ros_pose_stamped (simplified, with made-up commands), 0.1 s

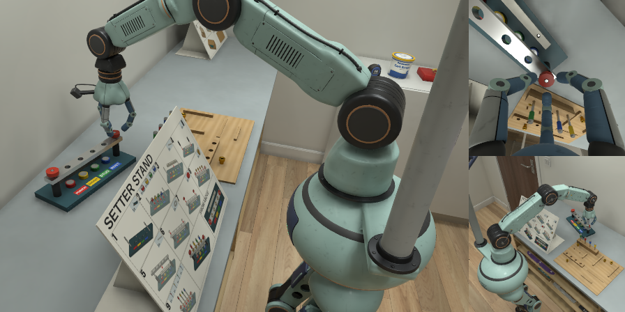R 632 -158 113, 1 0 -100, 3 -100 0, 37, tips 0 -27 147, 23 13 146, -23 13 146. Base. Camera 172 728 688, 10 -83 -56, -98 -18 10
pose: {position: {x: 0.6315, y: -0.1584, z: 0.1128}, orientation: {x: 1.000, y: 0.013, z: 0.003, w: 0.002}}
gripper: {position: 0.0369}
thumb: {thumb_x: 0.0000, thumb_y: -0.0267, thumb_z: 0.1467}
index: {index_x: 0.0233, index_y: 0.0128, index_z: 0.1465}
middle: {middle_x: -0.0226, middle_y: 0.0130, middle_z: 0.1464}
base: {forward: 0.0000, left: 0.0000, turn_left: 0.000}

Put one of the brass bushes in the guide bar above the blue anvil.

pose: {position: {x: 0.6261, y: -0.1723, z: 0.1333}, orientation: {x: 0.998, y: 0.058, z: 0.003, w: 0.002}}
gripper: {position: 0.0373}
thumb: {thumb_x: 0.0000, thumb_y: -0.0271, thumb_z: 0.1462}
index: {index_x: 0.0239, index_y: 0.0131, index_z: 0.1465}
middle: {middle_x: -0.0231, middle_y: 0.0130, middle_z: 0.1471}
base: {forward: 0.0001, left: 0.0000, turn_left: 0.000}
